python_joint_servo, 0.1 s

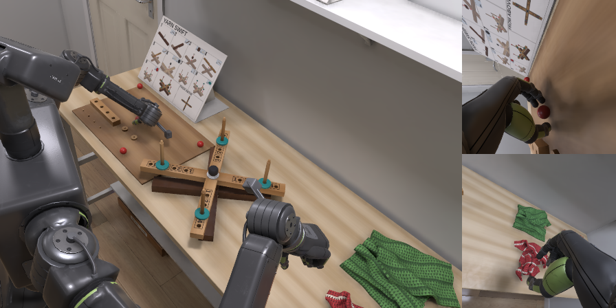R joints 70 72 -43 116 -109 90 -141, 460 -341 320, -1 0 -100, 100 -4 -1, 22, tips 15 21 124, 15 73 125, 7 44 74, -9 40 66, -21 39 59. L joints 68 65 -107 87 26 -85 77, 398 591 26, -42 56 -71, -73 -67 -10, 35, tips 14 -21 124, 24 -72 126, 7 -72 125, -10 -40 66, -21 -39 59. Torso joints 448. Base. Camera 74 -659 1023, 39 63 -67, 89 -45 9
right.servo_j([1.216, 1.248, -0.759, 2.022, -1.901, 1.564, -2.453])
right.gripper.move(0.022)
right.move_thumb(0.015, 0.021, 0.124)
right.move_index(0.015, 0.073, 0.125)
right.move_middle(0.007, 0.044, 0.074)
right.move_ring(-0.009, 0.040, 0.066)
right.move_little(-0.021, 0.039, 0.059)
left.servo_j([1.189, 1.143, -1.868, 1.512, 0.457, -1.479, 1.339])
left.gripper.move(0.035)
left.move_thumb(0.014, -0.021, 0.124)
left.move_index(0.024, -0.072, 0.126)
left.move_middle(0.007, -0.072, 0.125)
left.move_ring(-0.010, -0.040, 0.066)
left.move_little(-0.021, -0.039, 0.059)
torso.move(0.448)
base.move(0.000, 0.000, 0.000)

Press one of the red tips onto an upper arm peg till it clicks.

right.move_thumb(0.016, 0.022, 0.124)
right.move_little(-0.022, 0.039, 0.059)
left.servo_j([1.194, 1.175, -1.856, 1.538, 0.467, -1.443, 1.335])
left.gripper.move(0.036)
left.move_thumb(0.015, -0.021, 0.124)
left.move_index(0.023, -0.073, 0.125)
